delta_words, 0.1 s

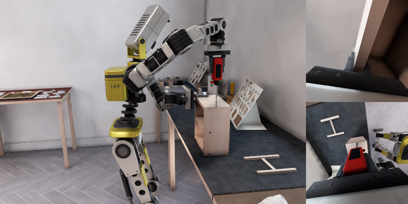R 299 191 1294, 1 100 0, -99 1 -11, 42. L 290 380 1500, 100 0 3, 0 100 0, 16. Base. Camera 1432, -1 25 97, 100 3 0

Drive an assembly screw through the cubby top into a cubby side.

R right 1 down 11 near 1 cw 1 close 10 L left 1 down 3 tipaway 0 close 16 B500500500
